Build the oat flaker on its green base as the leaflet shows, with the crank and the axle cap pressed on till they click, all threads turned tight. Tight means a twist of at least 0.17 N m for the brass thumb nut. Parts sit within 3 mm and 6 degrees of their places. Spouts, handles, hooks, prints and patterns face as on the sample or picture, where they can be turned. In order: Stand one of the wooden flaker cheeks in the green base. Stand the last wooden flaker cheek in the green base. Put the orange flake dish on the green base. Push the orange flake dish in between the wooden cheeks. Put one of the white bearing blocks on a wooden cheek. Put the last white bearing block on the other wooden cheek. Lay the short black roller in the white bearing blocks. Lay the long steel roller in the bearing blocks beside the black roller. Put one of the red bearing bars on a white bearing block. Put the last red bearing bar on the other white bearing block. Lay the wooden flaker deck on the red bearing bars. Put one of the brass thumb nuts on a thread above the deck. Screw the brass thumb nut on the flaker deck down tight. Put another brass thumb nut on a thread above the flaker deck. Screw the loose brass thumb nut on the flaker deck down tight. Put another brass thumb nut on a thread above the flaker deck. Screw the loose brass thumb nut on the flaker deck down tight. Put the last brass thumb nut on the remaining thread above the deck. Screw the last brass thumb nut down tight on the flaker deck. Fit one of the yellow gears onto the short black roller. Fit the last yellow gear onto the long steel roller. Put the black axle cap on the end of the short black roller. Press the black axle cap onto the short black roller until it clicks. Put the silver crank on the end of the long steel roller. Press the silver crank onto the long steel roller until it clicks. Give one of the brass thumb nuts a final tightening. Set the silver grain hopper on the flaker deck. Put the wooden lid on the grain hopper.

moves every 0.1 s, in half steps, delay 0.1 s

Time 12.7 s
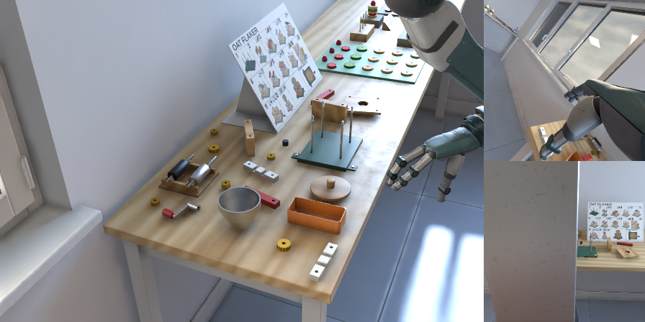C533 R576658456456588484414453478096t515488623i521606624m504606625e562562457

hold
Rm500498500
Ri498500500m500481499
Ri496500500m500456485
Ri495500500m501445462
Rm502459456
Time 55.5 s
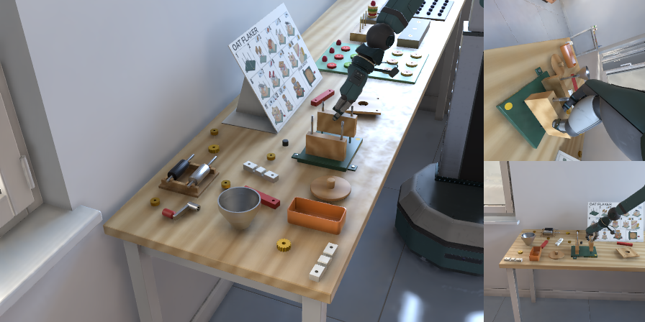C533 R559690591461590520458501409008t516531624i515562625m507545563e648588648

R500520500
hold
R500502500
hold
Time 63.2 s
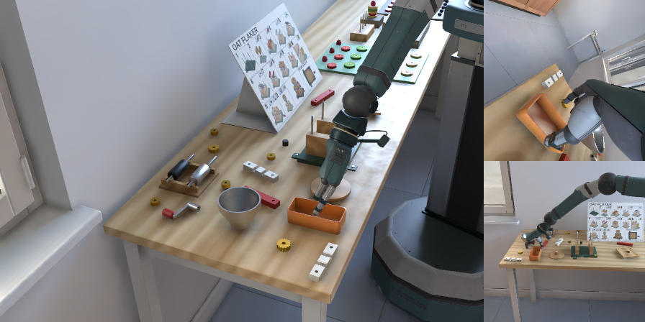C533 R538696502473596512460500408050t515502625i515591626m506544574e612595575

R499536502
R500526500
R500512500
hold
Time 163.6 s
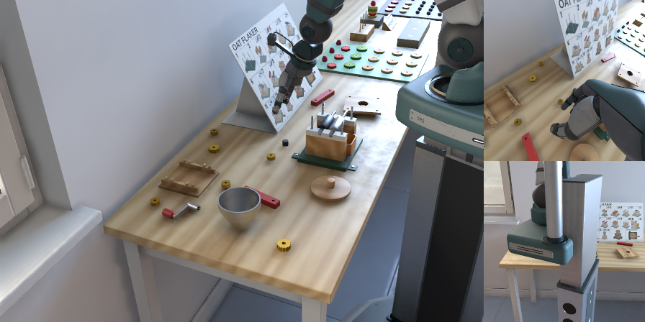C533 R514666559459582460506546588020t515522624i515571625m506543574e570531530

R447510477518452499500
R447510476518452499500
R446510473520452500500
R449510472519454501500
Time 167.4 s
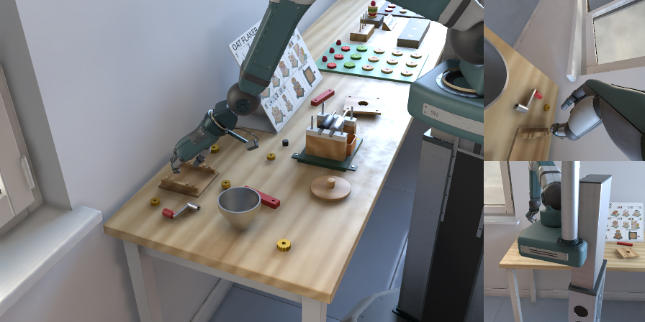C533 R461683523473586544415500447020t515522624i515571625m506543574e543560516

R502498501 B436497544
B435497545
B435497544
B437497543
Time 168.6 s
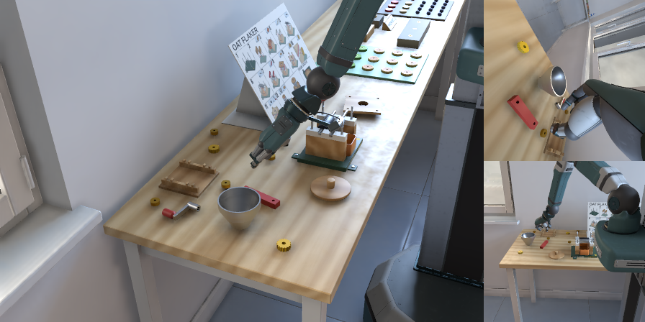C533 R504683527462586534434500425020t515522624i515571625m506543574e584560544

hold
hold
hold
hold
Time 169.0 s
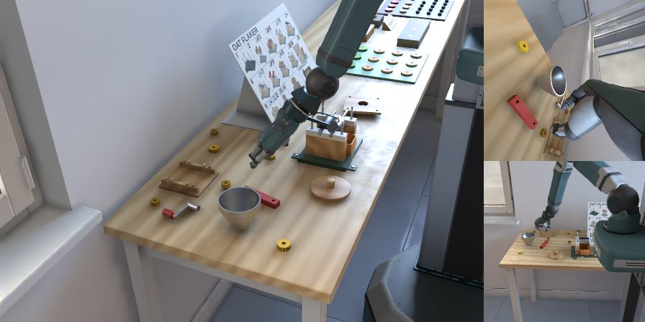C533 R504683527462586534433500425020t515522624i515571625m506543574e584560544

hold
hold
R500524500 B500500500
R497552501
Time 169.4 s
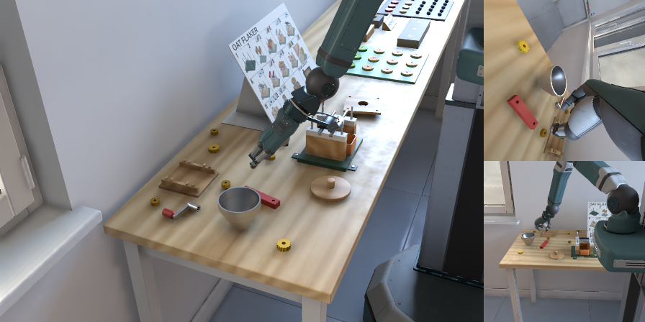C533 R504683527462586534434500425020t515522624i515571625m506543574e584560544

R495572502
R495578502
R499576502
R500568500
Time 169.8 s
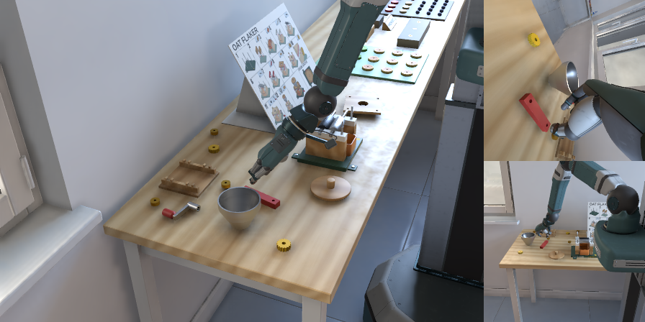C533 R503697527462586535433501425020t515522624i515571625m506543574e579571542

R500552500499500502500
R501534498
R501516498
hold
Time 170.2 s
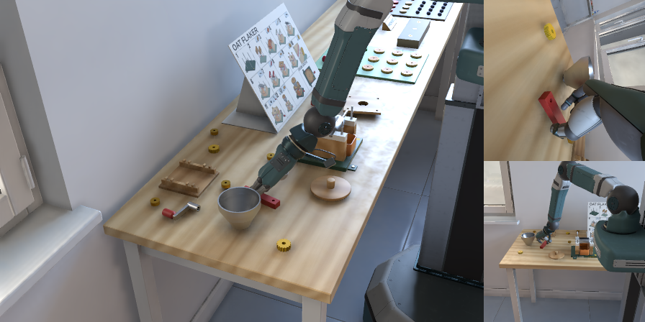C533 R503709527462586534433500426020t515522624i515571625m506543574e575581542

R500500500
hold
Rt500505500i500497500
hold
Rt500505500i500497500
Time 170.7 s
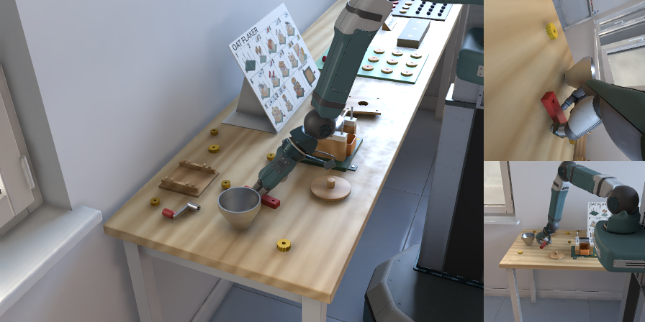C533 R503709527461586534433500426017t515524624i516570625m506543574e575582542

Rt500504500i500497500
Rt500504500i500497500
Rt500504500i500497500
Rt500504500i500497500
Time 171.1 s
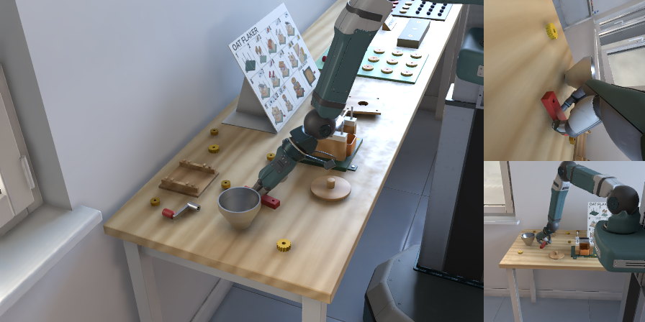C533 R503709527461586534433500426011t515530624i516567625m506543574e575582542

Rt500504500i500497500
Rt500501500i499500500
Rt500504499i500496499m500500499
Rt501509497i501491498m500500497
Rt501511496i502489497
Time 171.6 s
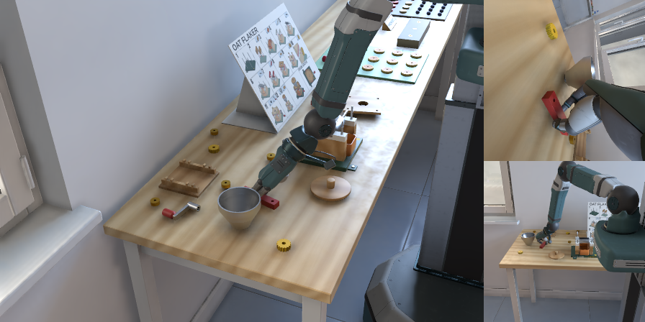C533 R503709527461586534433500426008t515532625i515566625m506543574e575582542

Rm500500497
Rt500511497i501489497m500500497
Rm500500497
Rm500500497
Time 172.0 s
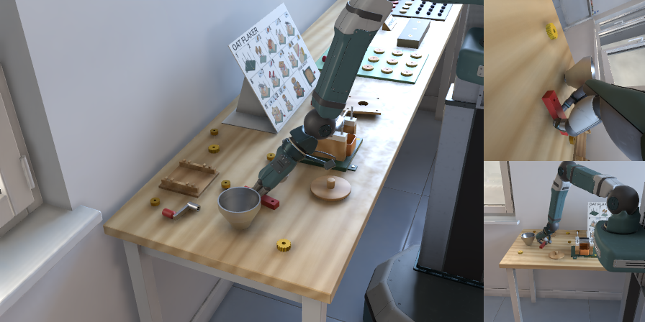C533 R503709527461586534433500426006t516533624i516565625m506544570e575582542

hold
R500496500m500500497
R500476500
R500452500m500500497
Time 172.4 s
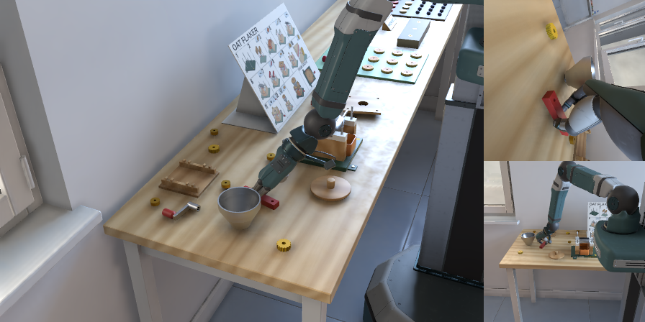C533 R503709527461586534433500426006t515533624i515565625m506544567e575582542

R500426500
R502410496
R503406482500496500500i502489497m500501498
R507410464501494498500
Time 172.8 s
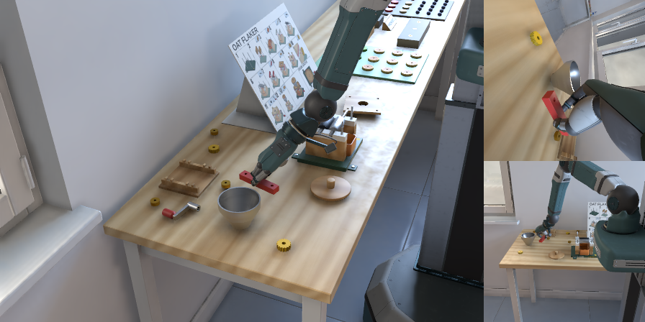C533 R503694527461586534433499425006t515533624i515565625m506544564e580569542

R511420444501490498500
R513430429500486500500
R515440424500486500500
R514448426500486500500
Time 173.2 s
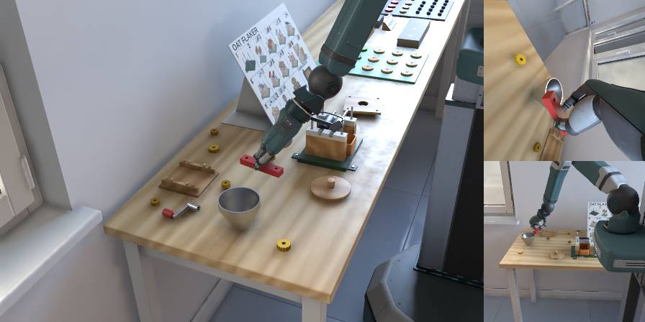C533 R505677516459586532439500421007t515533624i516565625m506545563e588557539

R510462439500488500500
R507476457500492500500
R503488477
hold
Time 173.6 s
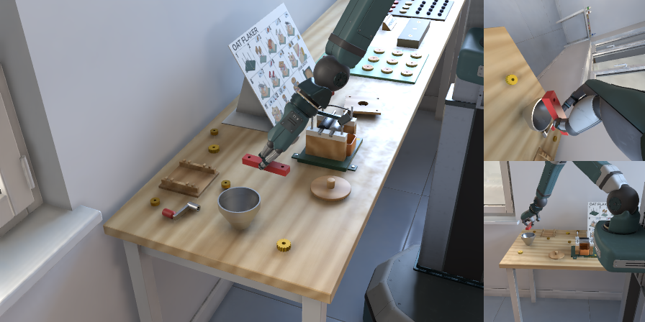C533 R507668503456585528446500416007t515533624i516565625m506545563e593552535

hold
hold
B498500500
B491500501
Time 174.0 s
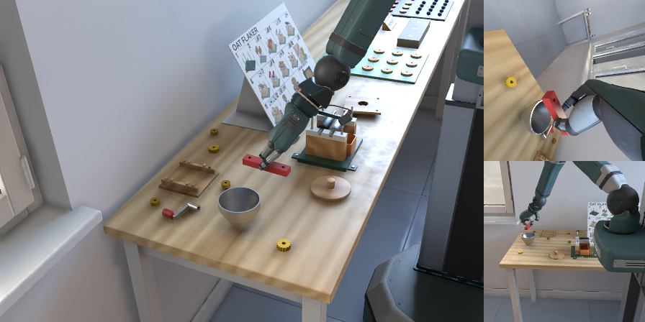C533 R507668502456585528446500416007t515533624i516565625m506545563e593552535

B481500503
B470500504
B460500504
B452500505
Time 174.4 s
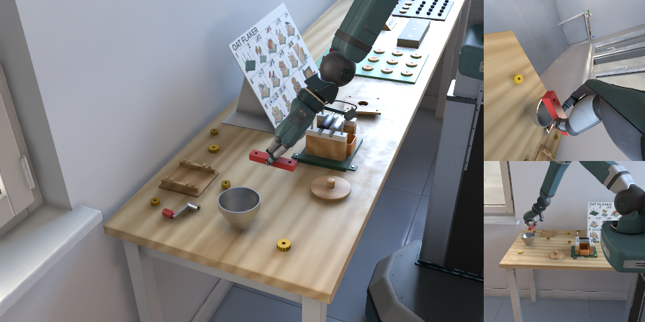C533 R512668509456585528447500415007t515533624i516565625m506545563e597552541

B446500507
B440500509
B435499510
B432499510
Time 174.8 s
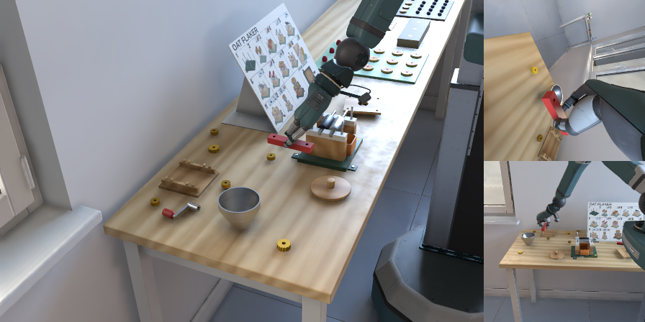C533 R524668527455585527449500414007t515533624i516565625m506545563e607552560

R502498501 B432500508
B432500508
B434499511
B437499511
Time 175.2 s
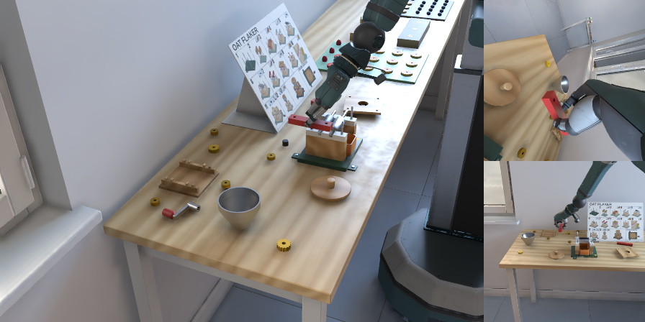C533 R538668550455586525452500413007t515533624i516565625m506545563e620552585

B442500507
B449500505
B457500507
B466500506
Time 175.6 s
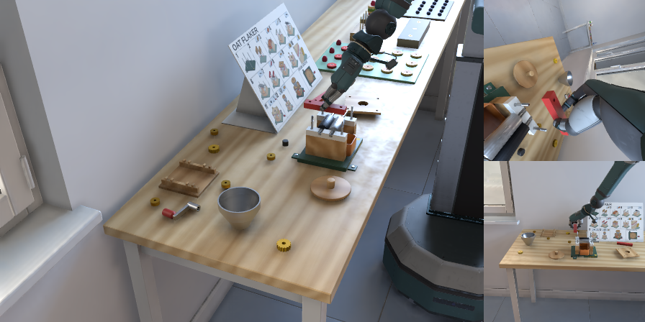C533 R550668571454586524454500411007t515533624i516565625m506545563e633552611

B475500504
B485500502
hold
Rt502510497
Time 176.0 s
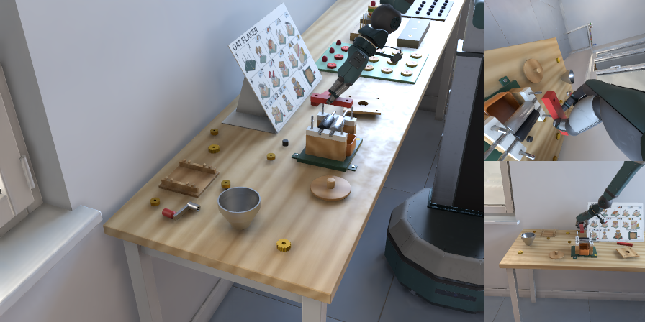C533 R553668577454586523454500411007t515533624i516565625m506545563e636552617

hold
hold
hold
hold
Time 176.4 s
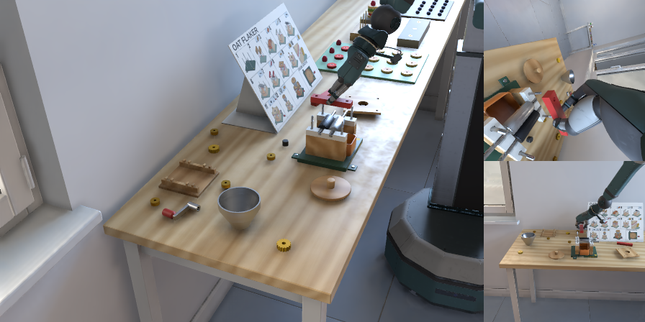C533 R553668576454585524454500411007t516533624i516565625m506545563e636552617

hold
R495512491
R490526483499498502500
R487532475
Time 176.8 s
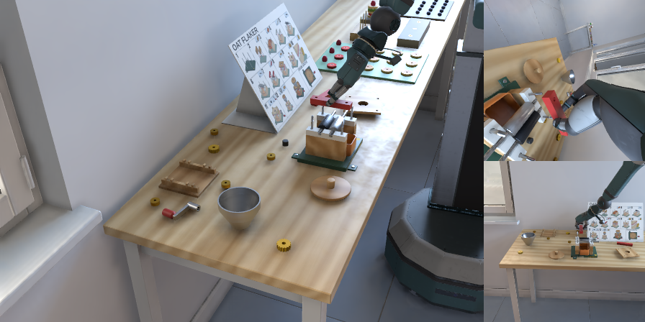C533 R552670575454586523455500411007t516533624i516565625m506545563e635553616

R489532476499498502500
R494526484499498502500
R497522492
R499520497
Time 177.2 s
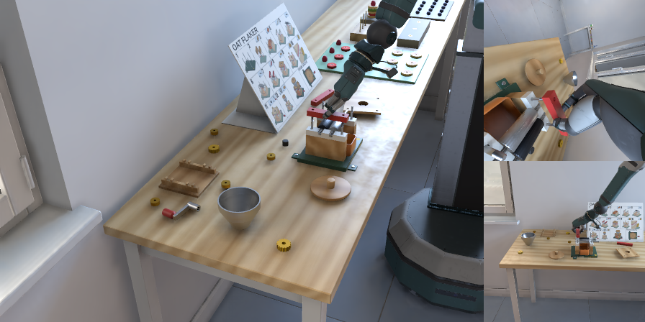C533 R550676571452585522456499410007t516533624i516565625m506545563e632559613

R501520498
R501518498
R500514500
R501508503
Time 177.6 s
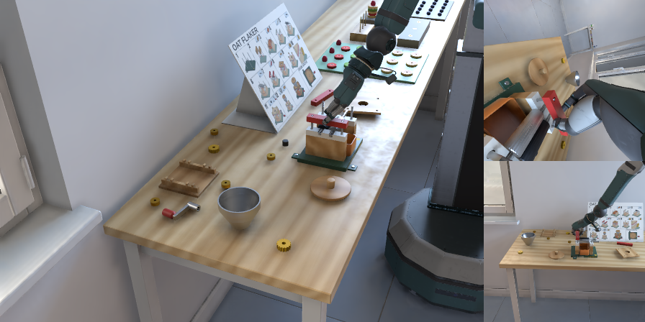C533 R550680571452585522456499410007t516533624i516565625m506545563e630563612

R503502503
R499500502
R494500498
R500500496t500510497
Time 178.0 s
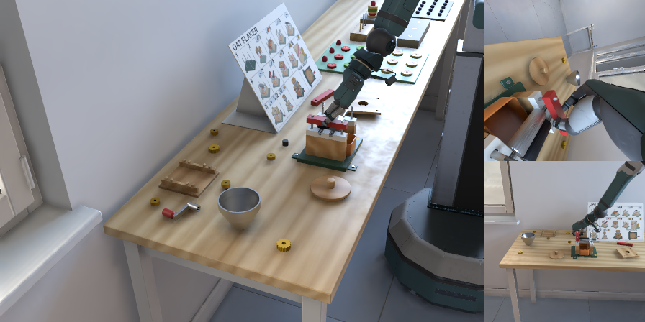C533 R550681571452585522456499410007t516533624i516565625m506545563e630563612

R504500495
R503500499
R499502502
hold
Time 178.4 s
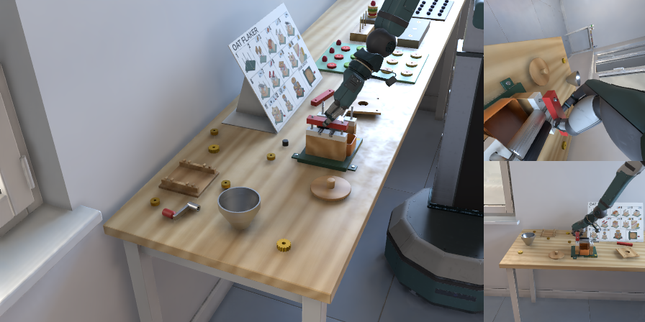C533 R550681571452585522456499410007t516533624i516565625m506545563e630563612

hold
hold
R500510500499500502500
R500520500
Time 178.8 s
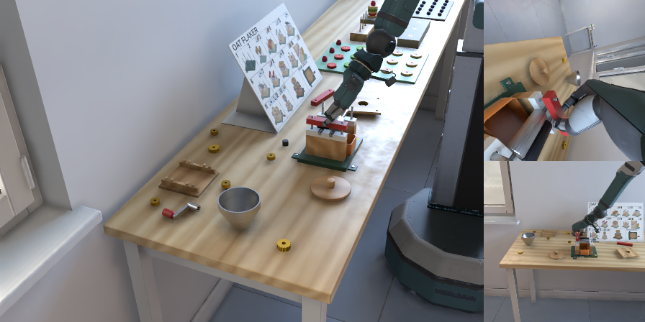C533 R550682571452585522456499410007t516533624i516565625m506545563e630564612

R500522500497502501500
R502516501
R502508501500500500500
hold
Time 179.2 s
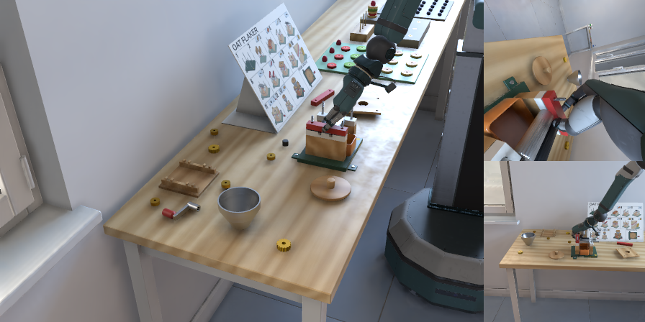C533 R550686571452585521455497411007t516533624i516565625m506545563e628567611

hold
Rt500508498i501491498
Rt500503499i500497499
Rt500499500i500501500
Rt500497500i500503500
Rt500496500i500504500
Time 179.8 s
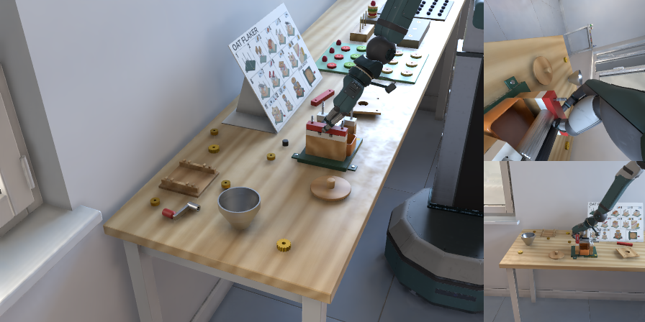C533 R550686571452585521456497410008t515532624i515566625m506545563e628567611

hold
Rt500495500i500501500m500499503
Rm500499507
Rt500497500m500499509
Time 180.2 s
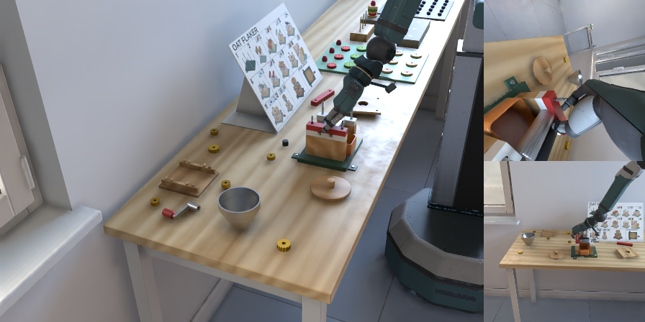C533 R550686571452585521456497410014t515528624i515569625m506544563e628567611

hold
Rm500500505
Rm500500502
Rm500500502
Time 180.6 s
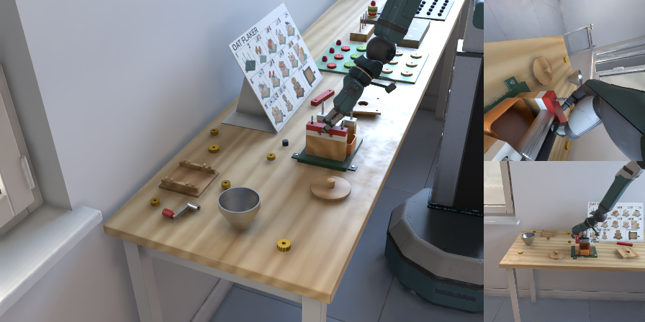C533 R550686571452585521456497410016t515525624i515569625m506543573e628567611

R499496502t500497500i500502500
R499474508498502499500
R496450520497508497500t500498500
R490434550494518493500
R485430581489526491500
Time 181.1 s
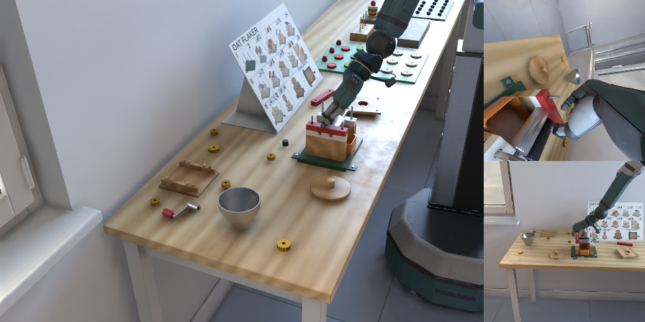C533 R550681573453586522453497412020t515522624i516571625m506543574e630563613

R485436598487534490500
R488448606485536489500
R496470613483540489500
R502494618483542489500
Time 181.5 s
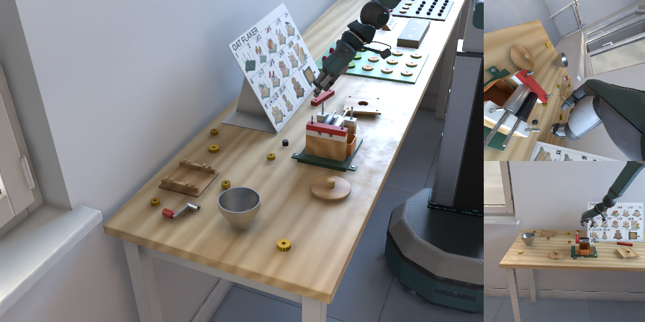C533 R548667592464591522434493425020t515522624i516571625m506543574e633551624

R506514620483542489500
R508528619482542490500
R514538617482542492500
R517542614482542492500
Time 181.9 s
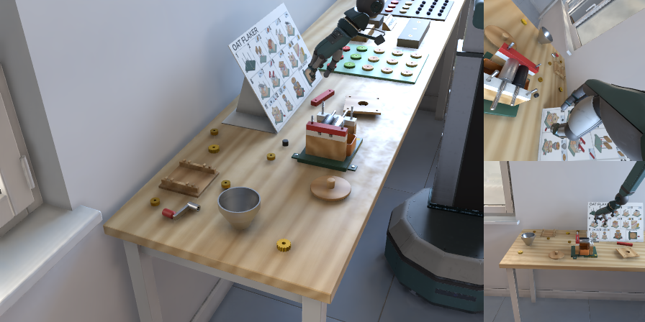C533 R550669616479596518414490450020t515522624i516571625m506543574e632548635

R517544614482542492500
R517546614483542493500
R520546613483544495500
R519544614482544497500
